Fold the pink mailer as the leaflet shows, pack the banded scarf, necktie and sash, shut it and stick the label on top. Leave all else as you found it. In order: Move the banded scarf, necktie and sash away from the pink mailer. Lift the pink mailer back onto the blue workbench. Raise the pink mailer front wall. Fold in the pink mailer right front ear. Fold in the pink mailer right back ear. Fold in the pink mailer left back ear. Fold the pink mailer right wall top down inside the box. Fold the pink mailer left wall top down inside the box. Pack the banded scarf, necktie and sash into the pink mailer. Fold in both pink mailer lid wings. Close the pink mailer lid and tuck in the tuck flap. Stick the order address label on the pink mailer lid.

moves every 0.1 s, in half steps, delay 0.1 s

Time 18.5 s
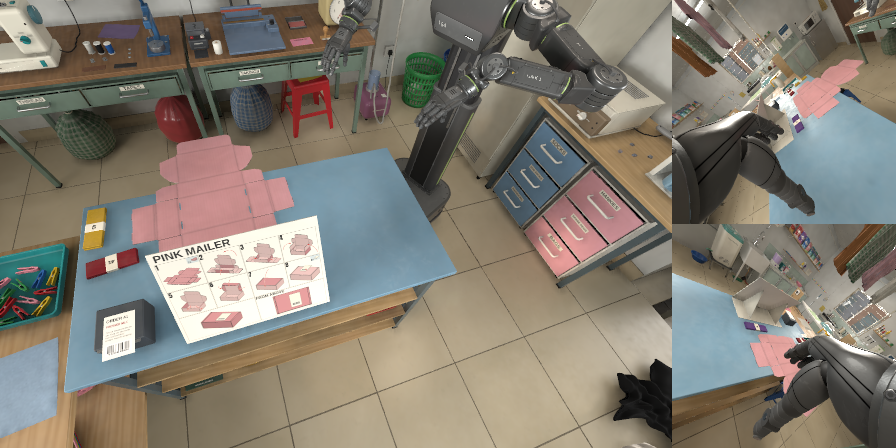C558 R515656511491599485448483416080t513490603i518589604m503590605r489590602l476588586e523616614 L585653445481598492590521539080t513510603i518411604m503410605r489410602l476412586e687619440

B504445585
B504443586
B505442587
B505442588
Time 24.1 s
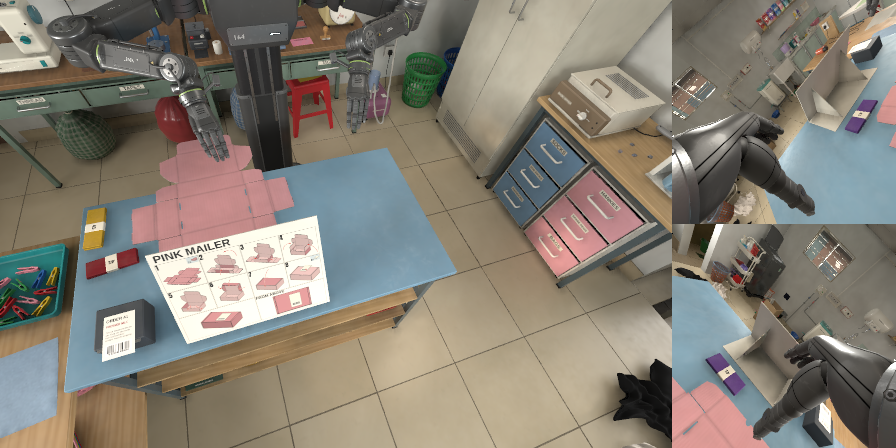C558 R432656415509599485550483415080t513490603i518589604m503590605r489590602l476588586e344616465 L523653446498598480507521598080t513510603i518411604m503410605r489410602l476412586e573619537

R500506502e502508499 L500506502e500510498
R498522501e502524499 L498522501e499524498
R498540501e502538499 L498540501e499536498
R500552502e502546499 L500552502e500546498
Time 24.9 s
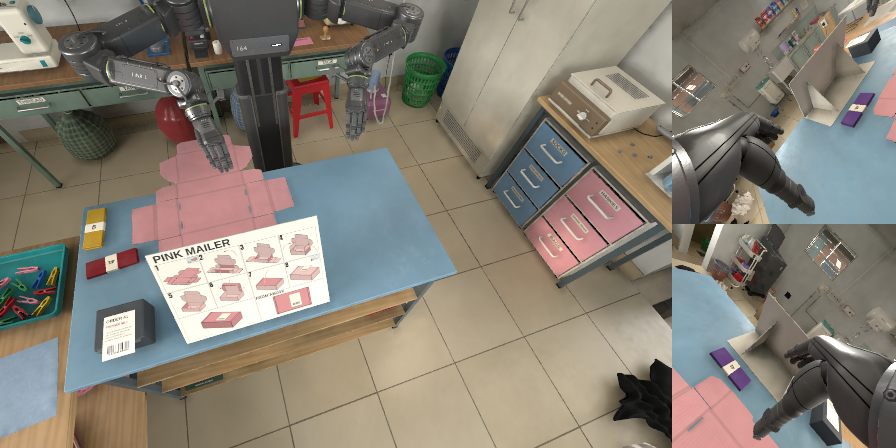C558 R432668415509599485550483415080t513490603i518589604m503590605r489590602l476588586e344626465 L523665446498598479507521598080t513510603i518411604m503410605r489410602l476412586e573628537

R500556502e502558499 L499556504e500558498
R500556502e502558499 L500556502e499558498
R500548502e502552499 L500548502e499552498
R500538502e500544498 L500540502e499546498
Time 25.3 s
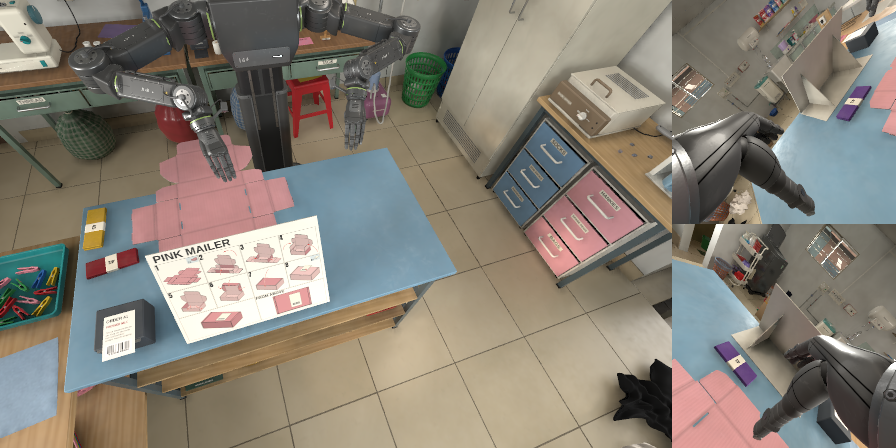C558 R432679415509599485550483415080t513490603i518589604m503590605r489590602l476588586e344638465 L523676446498598480507520598080t513510603i518411604m503410605r489410602l476412586e573641537

R500522502e500532498 L500522502e499534496
hold
hold
hold
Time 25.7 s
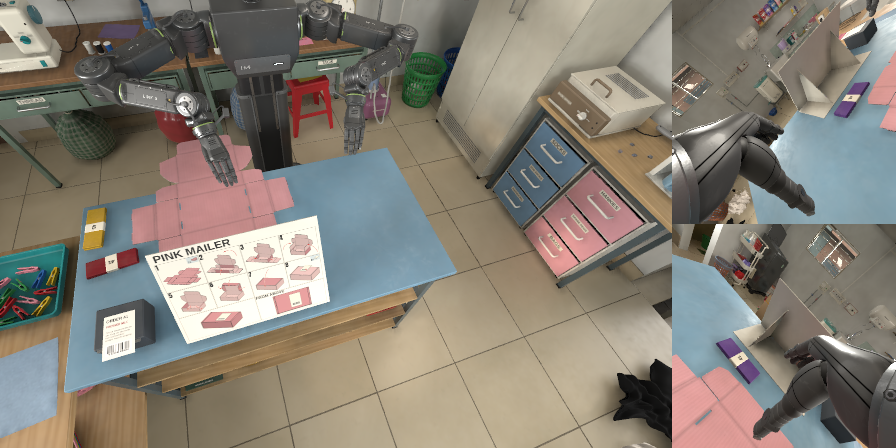C558 R432682415509599485550483415080t513490603i518589604m503590605r489590602l476588586e344642465 L523679446498598479507521598080t513510603i518411604m503410605r489410602l476412586e573645537

hold
R529518474504506501500t500501500i500499500m500499500r500499500l500499500
R561534447507512504500t500505501i500495501m500495500r500495500l500497502
R584548426511518505500t500504501i500494501
R592550420513520507500t500506501i500494501m500495500r500495500
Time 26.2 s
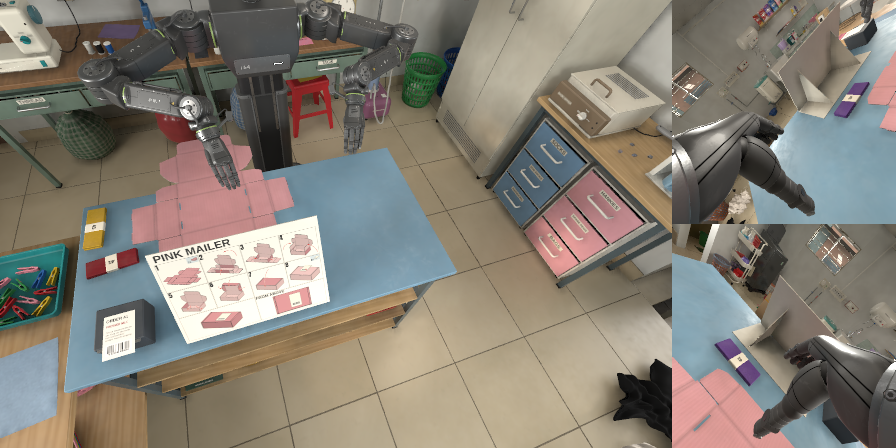C558 R436684411508599487548485414080t513491604i518587605m503588605r490588602l476587586e349644461 L523679446498598479507521598080t513510603i518411604m503410605r489410602l476412586e573645537

R594550420511520507500i500498500m500499500r500496500l500497501e630522440
R592548422511520507500t500512502i500495501m500498500l500497502e636518450
R589554425509520504500t500501500i500499500m500498500l500499500e637522462
R581564430509518504500t500507501i500496501m500497500r500499500l500499501e636526474
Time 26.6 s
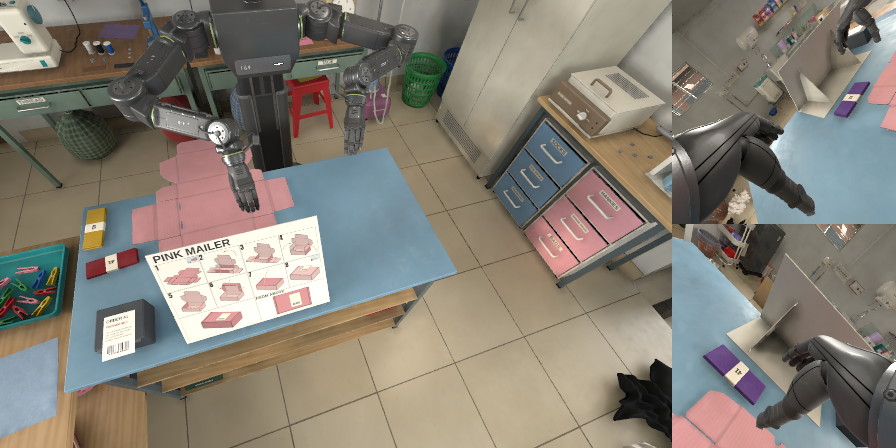C558 R453694395502600496537495407068t513501605i518580606m503584605r490582602l476583588e376648448 L523679446498598479507521598080t513510603i518411604m503410605r489410602l476412586e573645537

R565584444505514503500t501518500i500490501m500494500e618536488 L498500501
R545602460503510503500t500501500i500500499m500499500e595546501 L498500501
R524620479t500507500i500497500m500497500e567556511
R508620492t499487498i500507499m500502500e548558514
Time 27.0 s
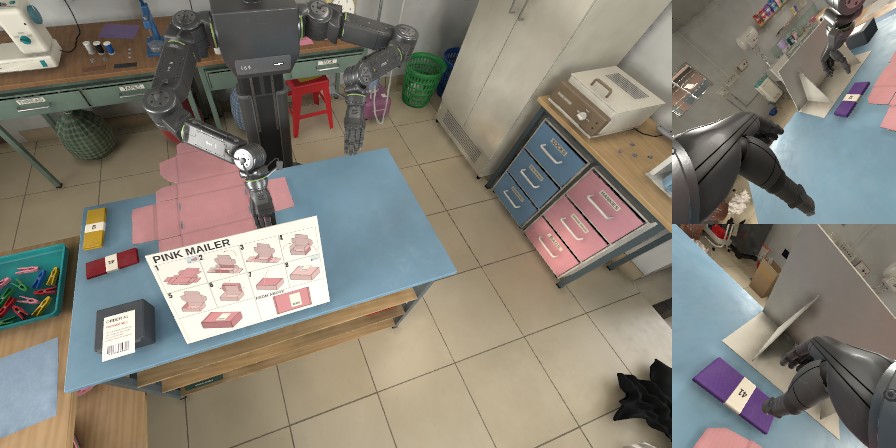C558 R464707386500600501530501405053t513511606i518574607m503579605r490581602l476582589e391653447 L523679446498598480507521598080t513510603i518411604m503410605r489410602l476412586e573645537

R500586498
R498544501
hold
R497502503
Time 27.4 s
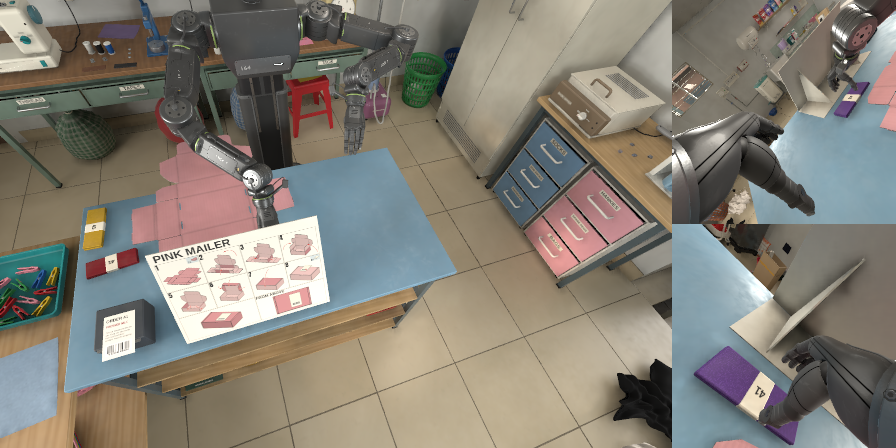C558 R465723385500600501529501404068t512500604i518580606m503581605r490581602l476582589e397660449 L523679446498598479507521598080t513510603i518411604m503410605r489410602l476412586e573645537

hold
hold
hold
R496498501
hold
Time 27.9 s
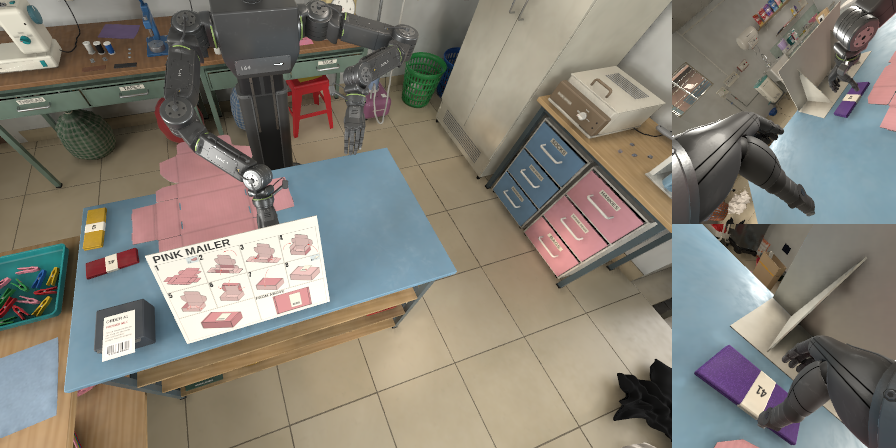C558 R465723385500600500529500404070t512498604i518580606m503581605r490581602l476582589e397660449 L523679446498598479507521598080t513510603i518411604m503410605r489410602l476412586e573645537

hold
hold
R498522501
R500546502
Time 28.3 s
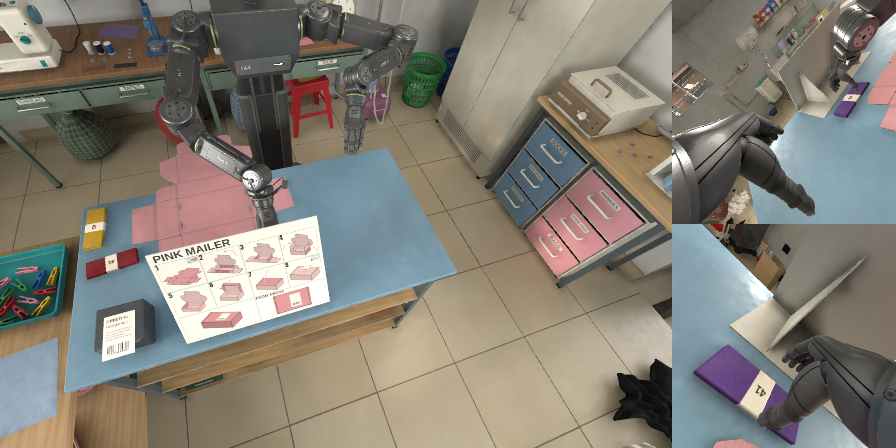C558 R465723385500600500529500404070t512498604i518580606m503581605r490581602l476582589e396660449 L523679446498598479507521598080t513510603i518411604m503410605r489410602l476412586e573645537

R501564502
R500564502
R500544502
hold
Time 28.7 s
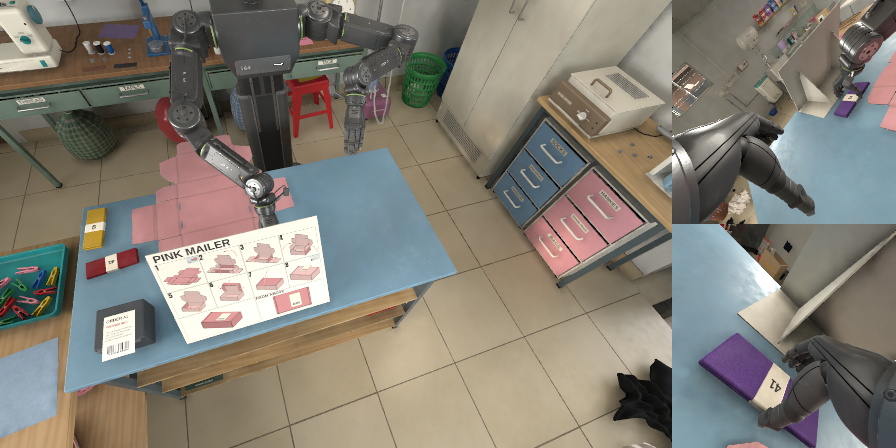C558 R465733385500600501529501404070t512498604i518580606m503581605r490581602l476582589e400665451 L523679446498598479507521598080t513510603i518411604m503410605r489410602l476412586e573645537

hold
R497504503
hold
Rt500505501i500498500m500497501r500497500l500498501
Rt500507501i500496500m500494501r500495500l500496502
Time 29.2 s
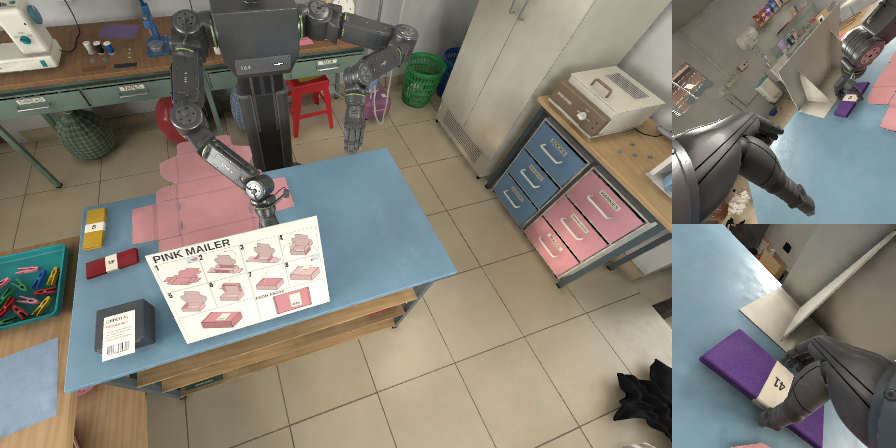C558 R465735385500600500529500404070t512498604i518580606m503581605r490581602l476582589e401666451 L523679446498598479507521598080t513510603i518411604m503410605r489410602l476412586e573645537

Rt500506500r500495500
Ri500496500r500495500l501496502
Ri500496500m500495500r500495500l501495501
Rt500505500i500496500r500495500
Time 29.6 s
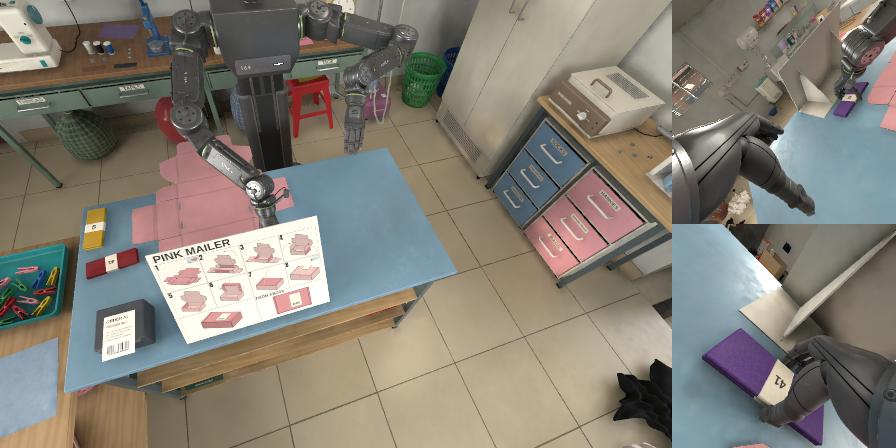C558 R465734385500600499529499404062t512503604i518576606m503580605r490575602l477576591e401666451 L523679446498598479507521598080t513510603i518411604m503410605r489410602l476412586e573645537

Rt500506500i500496500m500499500r500495500l500494500
Ri500496500m500501500r500495500l500495500
Rt501501500i500495500r499500500l500495500
Rr500501500l500495500
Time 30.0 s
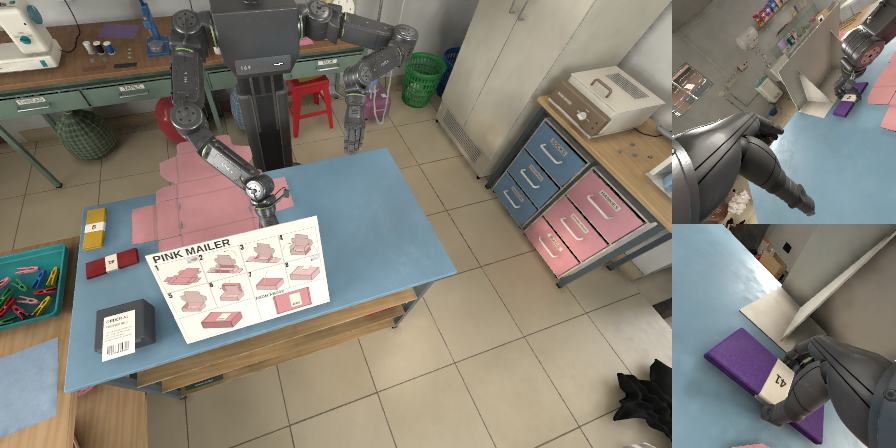C558 R465734385500600500529500404058t512505604i518574605m503579605r490571602l477569592e401666451 L523679446498598479507521598080t513510603i518411604m503410605r489410602l476412586e573645537

Ri500495500l500495500
Ri500495500l500495500
Ri500495500l500495500
Ri500495500l500495500
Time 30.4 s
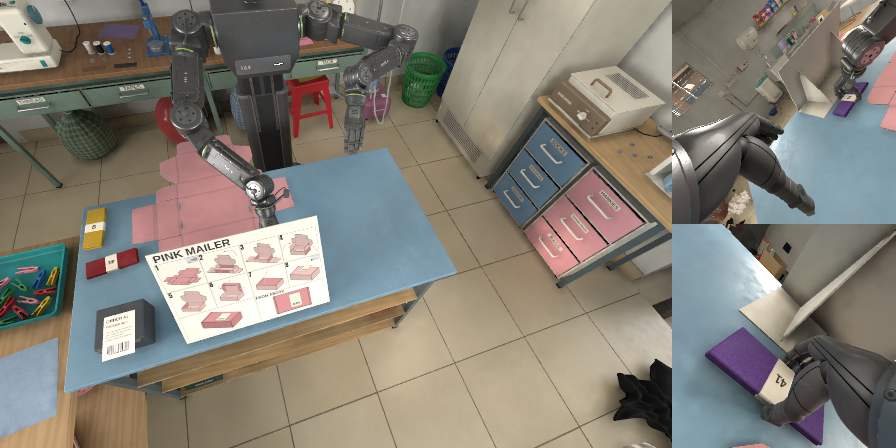C558 R465734385500600500529500404058t512505604i518572605m503579605r489572602l477563592e401666451 L523679446498598479507521598080t513510603i518411604m503410605r489410602l476412586e573645537

Ri500495500l500495500
Rt500502500i500499500m500499500l499503501
Rt501509500i500496500m500497500r500499500l500512500
Rt501516499i500492500m500495500r500498500
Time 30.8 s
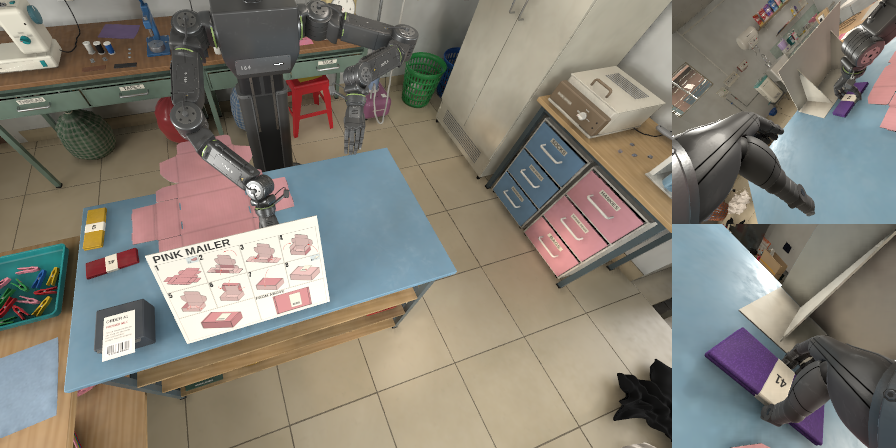C558 R465734385500600500529500404058t512505604i518572605m503579605r490572602l477561592e401666451 L523679446498598479507521598080t513510603i518411604m503410605r489410602l476412586e573645537

Rt501521498i500489499m500494500
Rt501519498m500496500r500497500
Rt501520498i500485499m500497500l500498500
Rr500496500
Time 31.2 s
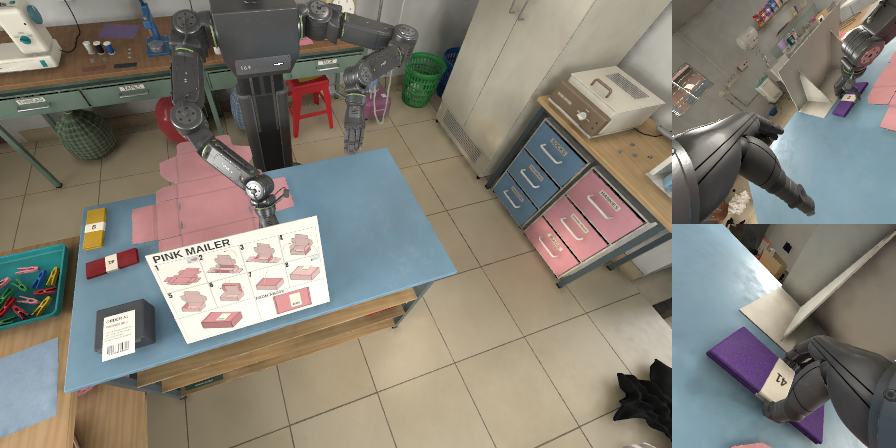C558 R465734385500600500529500404052t512508604i518572605m503574605r489572602l477570592e401666451 L523679446498598479507521598080t513510603i518411604m503410605r489410602l476412586e573645537

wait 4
R498462501
R495422503e473460483
R479392501e450446479
R454394501500498500500e432446483
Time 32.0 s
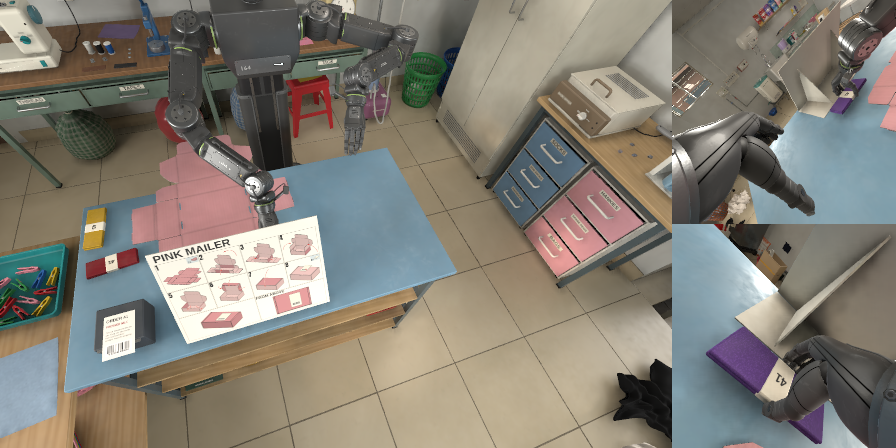C558 R465727385500600500528500404051t513508605i518572605m503573605r489572602l477569592e399664450 L523679446498598480507521598080t513510603i518411604m503410605r489410602l476412586e573645537

R422418499500496500500e413460493
R398446497500494500500e403472502
R381470497502494500500e396476511
R377482498502494500500
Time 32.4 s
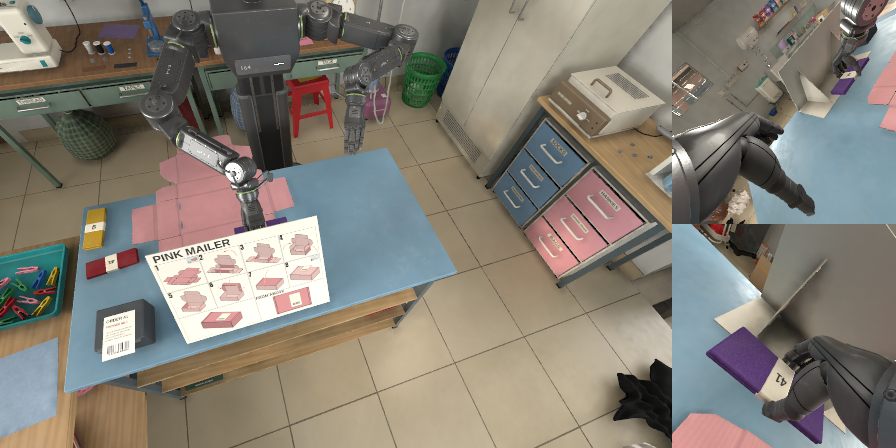C558 R452714385500600499531499405051t513508605i518572605m503573605r489572602l477569592e385656448 L523679446498598479507521598080t513510603i518411604m503410605r489410602l476412586e573645537

R375486498502494500500
R374488500502492500500
R375488498500492500500
R375488498500492500500
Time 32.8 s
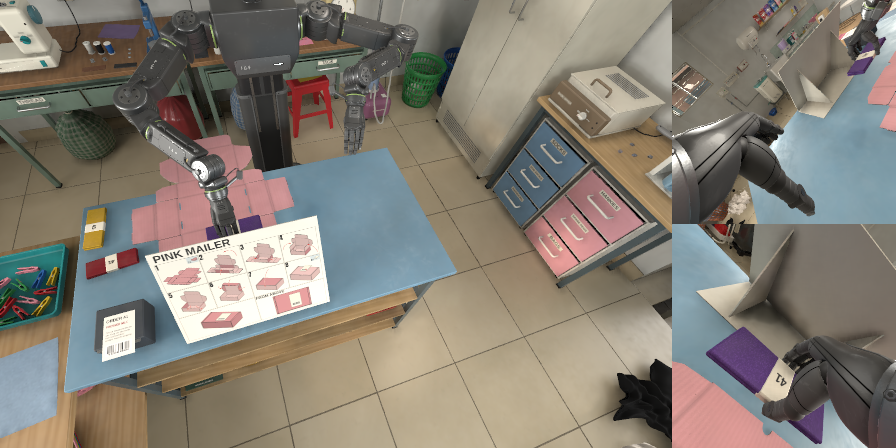C558 R431712384500600500535500406051t513508605i518572605m503573605r489572602l477569592e367653452 L523679446498598479507521598080t513510603i518411604m503410605r489410602l476412586e573645537

R377488498500494500500
R383490498502494500500e435478535
R418492500
hold
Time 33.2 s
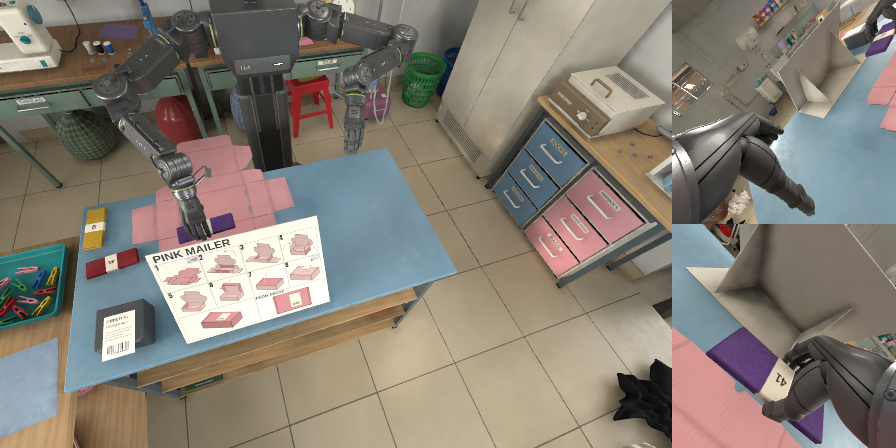C558 R410711383500600500538500408051t513508605i518572605m503573605r489572602l477569592e353651459 L523679446498598479507521598080t513510603i518411604m503410605r489410602l476412586e573645537

hold
R500498502500500500500
hold
hold
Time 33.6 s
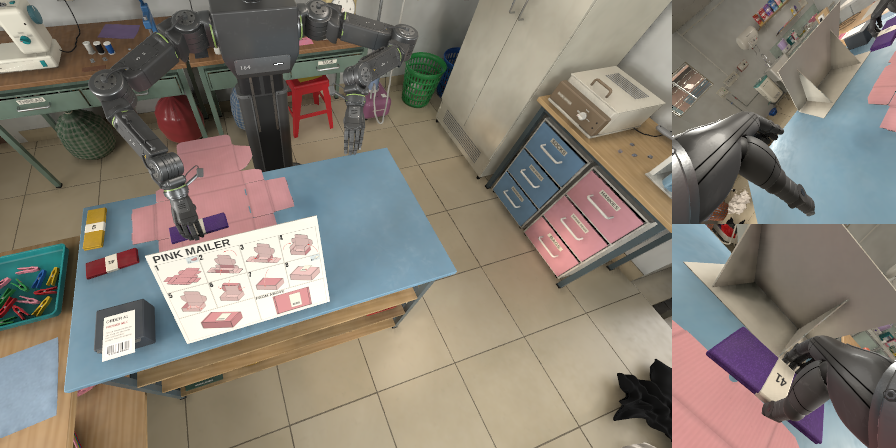C558 R407710383500600500539500408051t513508605i518572605m503573605r489572602l477569592e351649461 L523679446498598480507521598080t513510603i518411604m503410605r489410602l476412586e573645537

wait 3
R501498502
hold
hold
B500497500
Rt500520497r501496500 B501489501
B501477502
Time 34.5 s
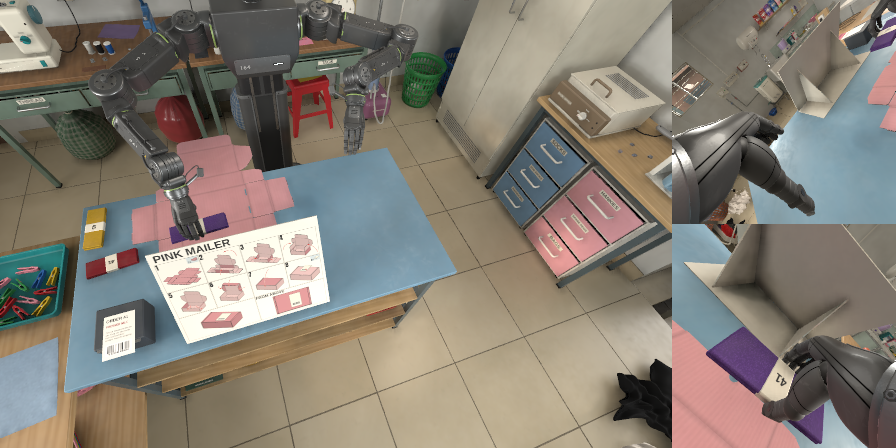C558 R407710384500600500539500408051t513508605i518572605m503573605r489572602l477569592e350649461 L523679446498598479507521598080t513510603i518411604m503410605r489410602l476412586e572645537

B502465502
B502455503
B503447503
B503440504
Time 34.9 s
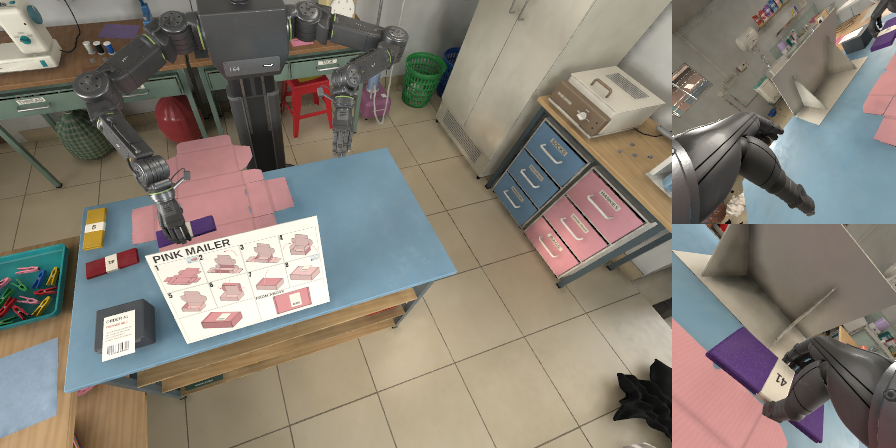C558 R396710379500600500539500408051t512508604i518572605m503573605r490572602l477569592e338649456 L511679442498598479507521598080t513510603i518411604m503410605r489410602l476412586e560645533

B503437504
B503436505
B503437504
B503441504
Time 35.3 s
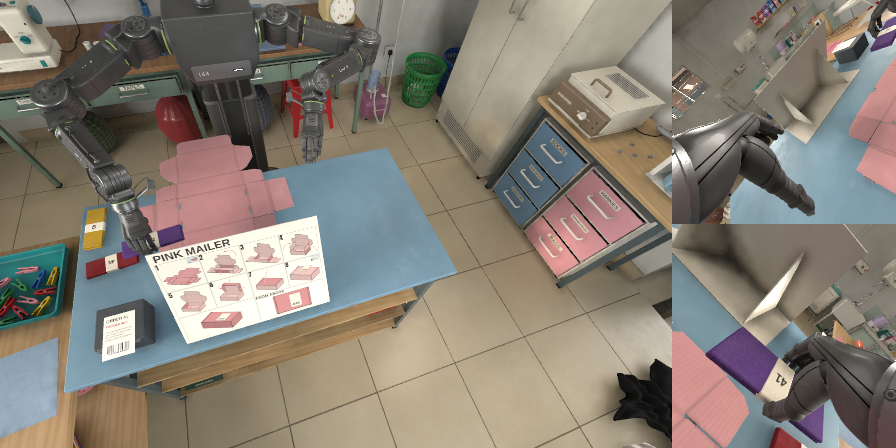C558 R374710370500600500541500409051t512508604i518572605m503573605r490572602l477569592e315649447 L488679435499598479505521598080t513510603i518411604m503410605r489410602l476412586e536645527

B503448503
B502457503
B502467502
B501479502
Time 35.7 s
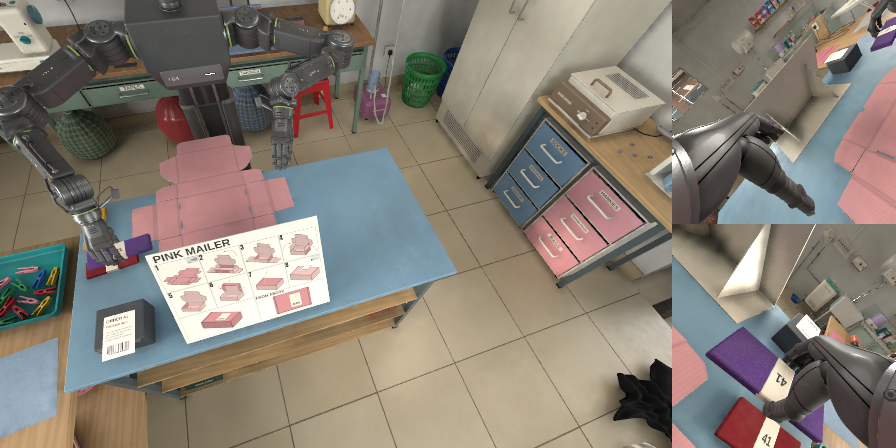C558 R353711362500600500541500409051t512508604i518572605m503573605r490572602l477569592e295649438 L467679428499598480505520598080t513510603i518411604m503410605r489410602l476412586e515645521

B500491501
hold
hold
hold
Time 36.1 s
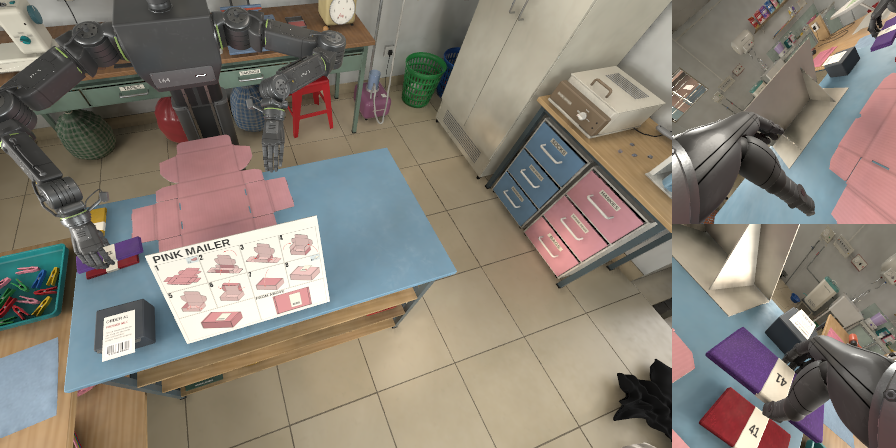C558 R350710361500600500542500409051t512508604i518572605m503573605r490572602l477569592e290649436 L463679426499598480504521598080t513510603i518411604m503410605r489410602l476412586e510645520

hold
Rt502520497
hold
hold
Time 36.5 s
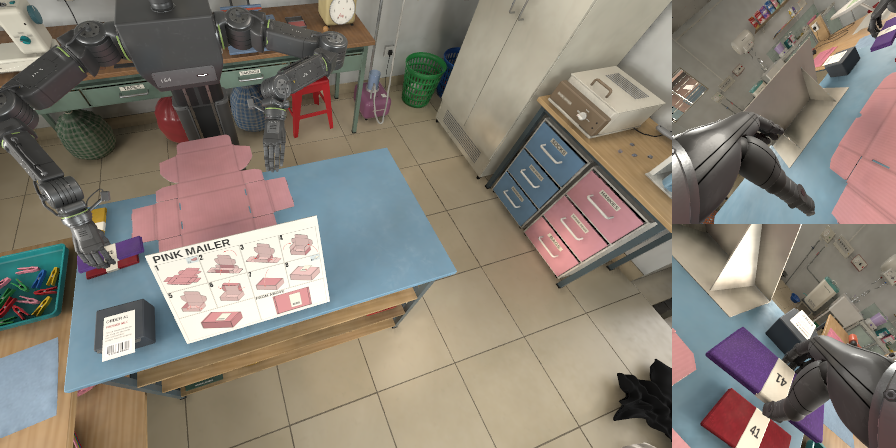C558 R350710361500600500542500409051t512509604i518572605m503573605r490572602l477569592e290649436 L463679426499598479504521598080t513510603i518411604m503410605r489410602l476412586e510645520

hold
R471516509500502500500
R442538516500504500500
R429562519
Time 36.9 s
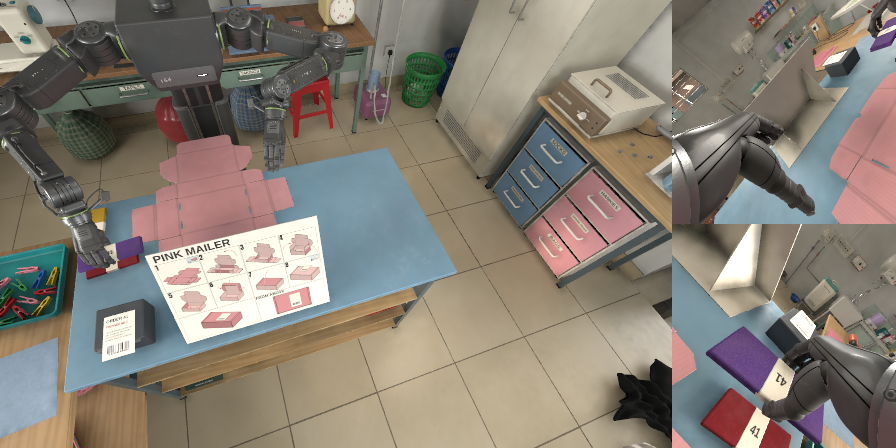C558 R349711361500600500542500409051t513509604i518572605m503573605r490572602l477569592e290650437 L464679427499598479504521598080t513510603i518411604m503410605r489410602l476412586e510645520

R437568519500504500500
R462552513
hold
hold
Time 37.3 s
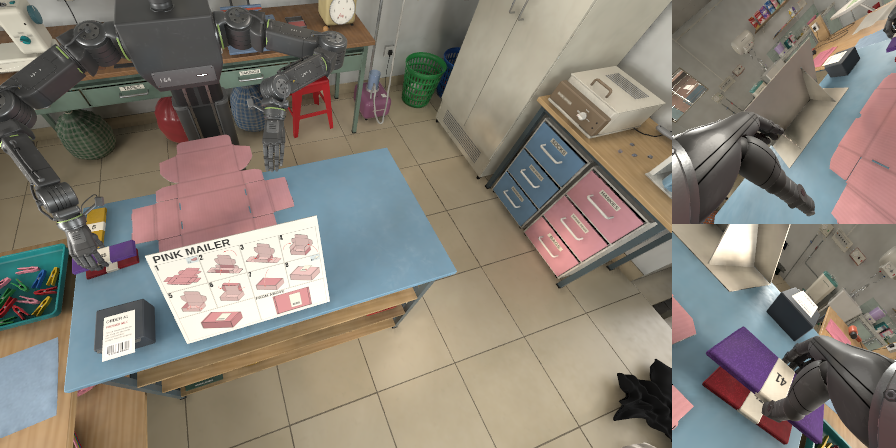C558 R338722364500600500539500408051t513509604i518572605m503573605r490572602l477569592e285653441 L463679427499598479504521598080t513510603i518411604m503410605r489410602l476412586e510645520

hold
R500498502
R500500502
R500514502
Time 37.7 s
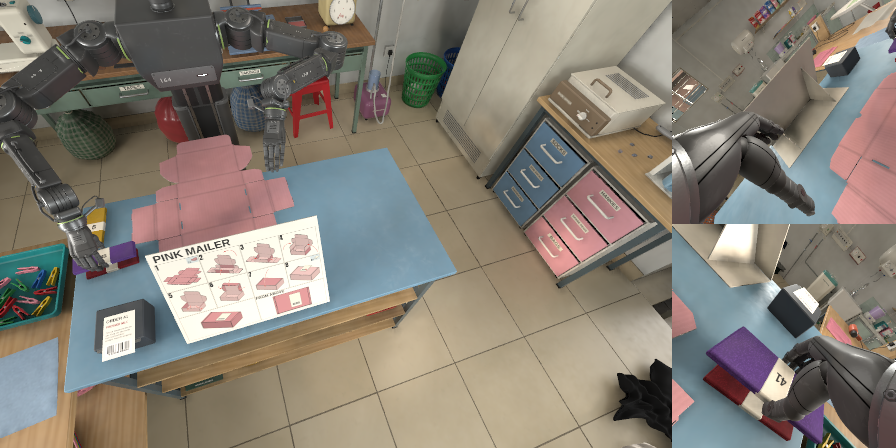C558 R338722364500600500539500408051t513509604i518572605m503573605r490572602l477569592e285653441 L463679427499598479504521598080t513510603i518411604m503410605r489410602l476412586e510645520

R501530504
R501542504
R500542502
R500530502
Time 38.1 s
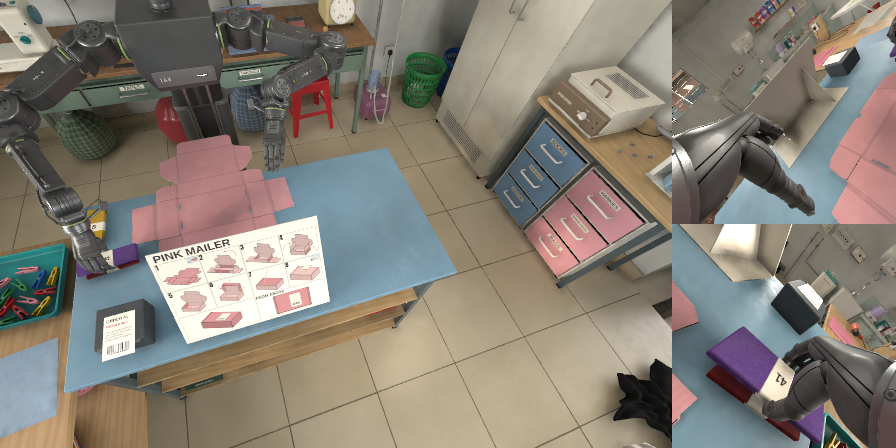C558 R338729364500600500539500408051t513509604i518572605m503573605r490572602l477569592e287655441 L463679427499598479504521598080t513510603i518411604m503410605r489410602l476412586e510645520

hold
hold
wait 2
Rt500510499i499492500m500499500r500498500
Rt499500500i500499500m500499500r500499500
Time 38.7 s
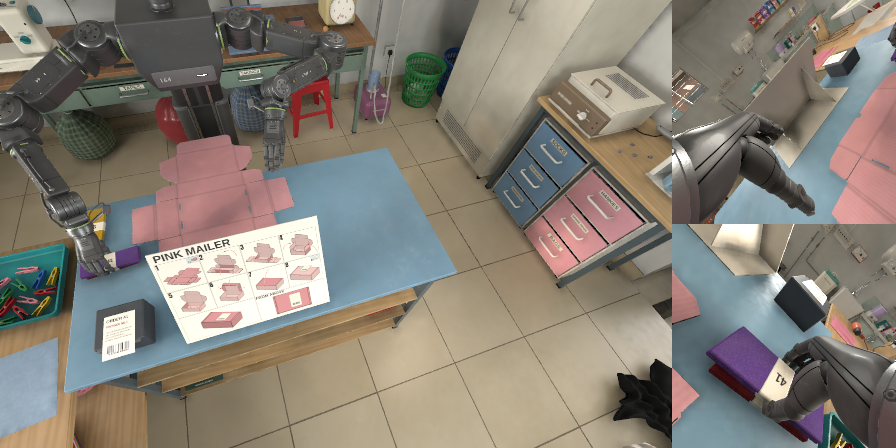C558 R338731364500600500539500408051t513509604i518572605m503573605r490572602l477569592e287656441 L463679427499598479504521598080t513510603i518411604m503410605r489410602l476412586e510645520

Rt500499500i500501500m500501500r500501500l500501500
Rt500499500i500502500m500502500r500502500l500502500
Rt500499500i500503500m500503500r500503500l500503500
Rt500498500i500503500m500504500r500503500
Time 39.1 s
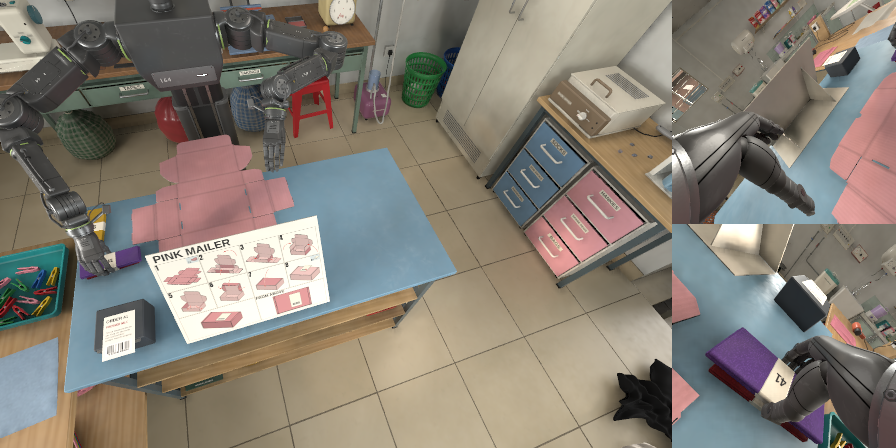C558 R338731364500600500539500408055t513506604i518574605m503574605r490574602l477570592e287656441 L463679427499598479504521598080t513510603i518411604m503410605r489410602l476412586e510645520

Rt500491500i500507500m500508500r500508500l500509498
Rm500506500r500506500
Rt500494500i500503500m500502500
Rl500502499
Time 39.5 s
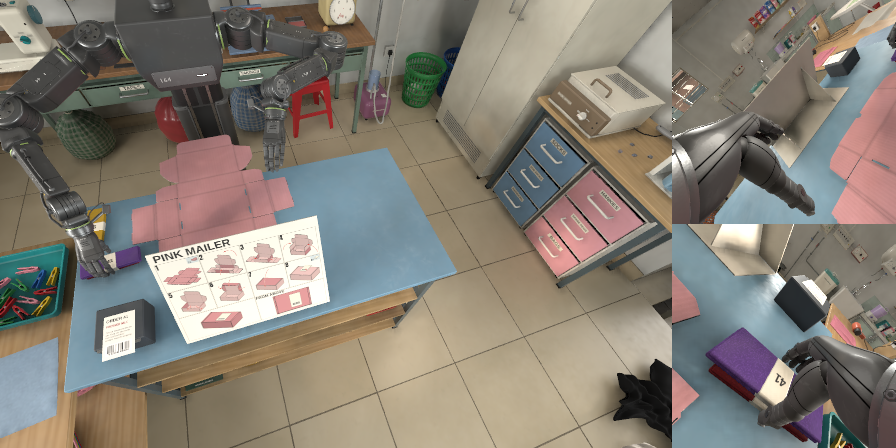C558 R338731364500600500539500408070t513498605i518581605m503582605r490581603l477579590e287656441 L463679427499598479504521598080t513510603i518411604m503410605r489410602l476412586e510645520

Rl500502499
Rl500502499
hold
Rl500501500
R500506502
R500520502
R500526502
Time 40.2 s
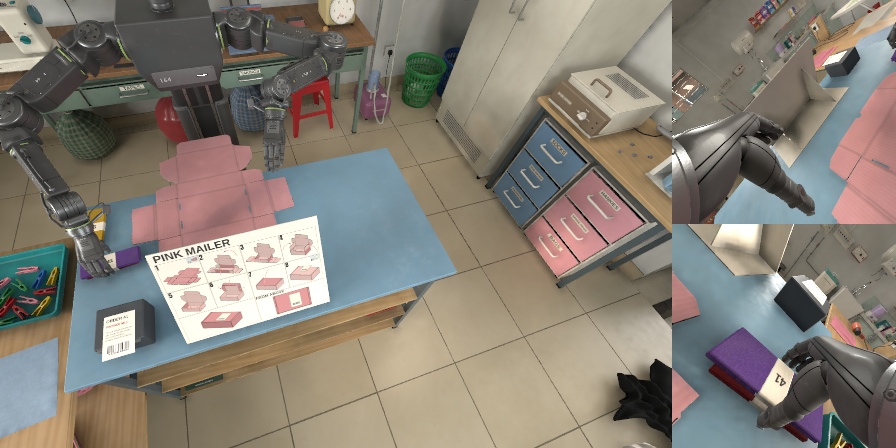C558 R338731364500600500539500408071t512497605i518581605m503581605r490581602l477582589e288656441 L463679427499598479504521598080t513510603i518411604m503410605r489410602l476412586e510645520

hold
hold
hold
hold
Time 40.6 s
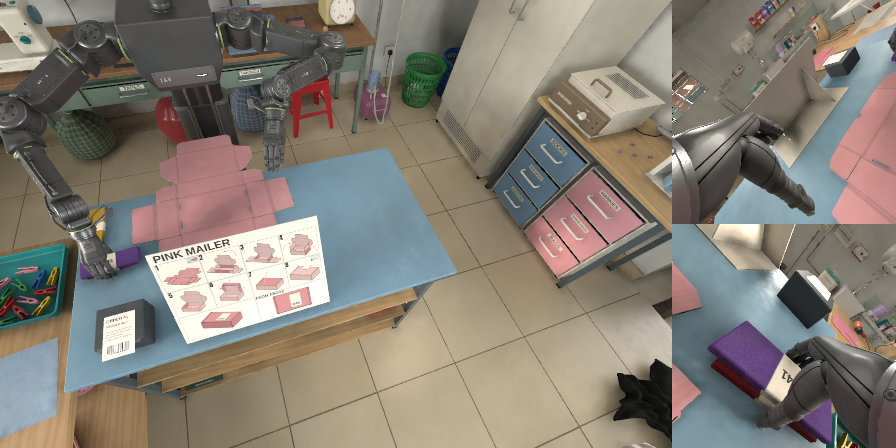C558 R338734364500600500539500408071t512497605i518581605m503581605r490581602l477582589e289658440 L463679427499598479504521598080t513510603i518411604m503410605r489410602l476412586e510645520

Rt500505500i500495500m500494500r500496500l500496502
hold
Ri500496500m500495500r500496500l500496502
Rt500504500i500495500m500495500r500496500l500496501
Rt500504500i500495500m500495500r500496500l500496501
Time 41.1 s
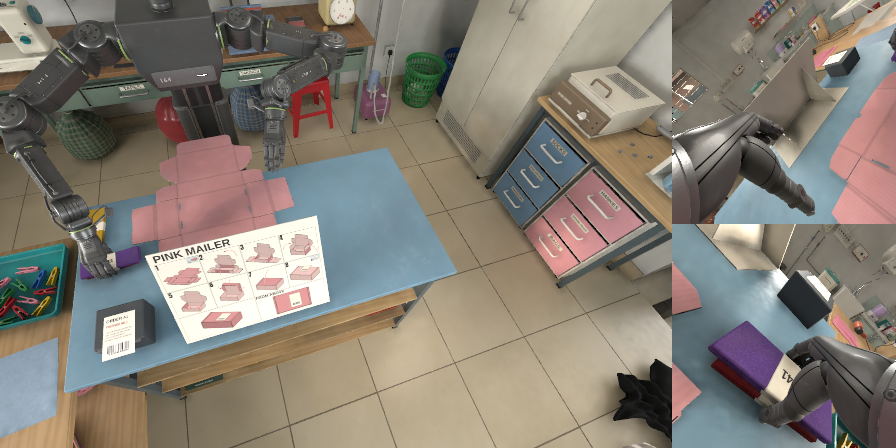C558 R338734364500600500539500408060t513502605i518576605m503575605r490577602l477577591e289658440 L463679427499598479504521598080t513510603i518411604m503410605r489410602l476412586e510645520

Rt500501500i500495500m500495500r500496500l500494500
Rt500499500i500495500m500495500r500496500l500494500
Ri500495500m500500501r500495500l500495500
Ri500495500m500501500r500495500l500494500
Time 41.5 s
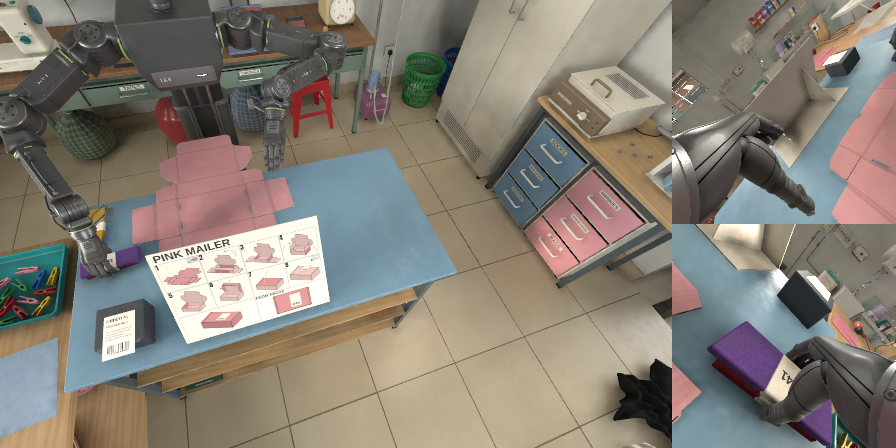C558 R338734364500600500539500408054t513503605i518570605m503570605r490572602l477570592e289658440 L463679427499598479504521598080t513510603i518411604m503410605r489410602l476412586e510645520

Rt500501500i499500500m500499500r500494500l500496500
Rt500509501i500498500m500497500r500495500
Rt501517500i500494500m500495500r500498499
Rt501521499i500491499m500495499r500497499
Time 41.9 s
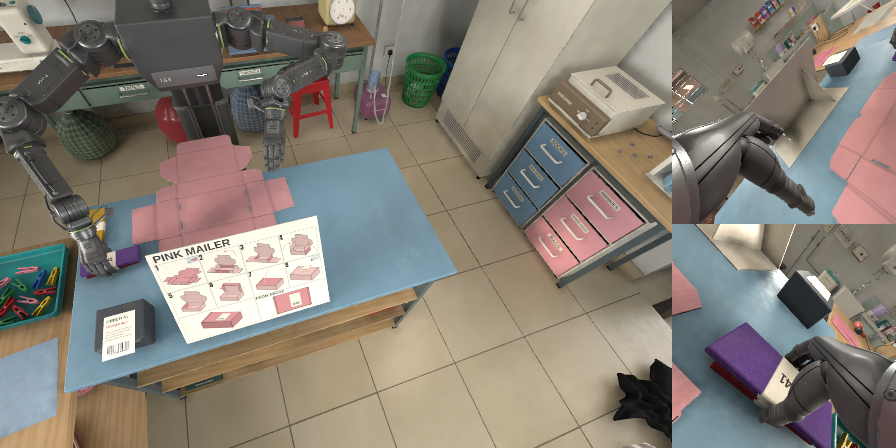C558 R338734364500600500539500408054t513502605i517568605m503569605r490567603l477565592e289658440 L463679427499598479504521598080t513510603i518411604m503410605r489410602l476412586e510645520

hold
Ri500490499m500495499l501498500
Rt499518499
hold
Rl500498500
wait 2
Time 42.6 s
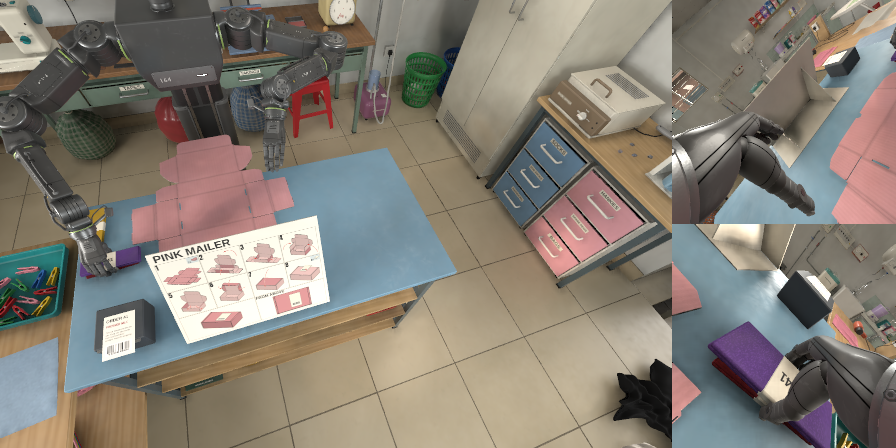C558 R338734364500600500539500408051t514504605i518568606m503568605r490567602l477565592e289658440 L463679427499598479504521598080t513510603i518411604m503410605r489410602l476412586e510645520

hold
hold
R499456504
R499416506500498500500e476460504
R493404513498488500500t498519498l501499500e466452512
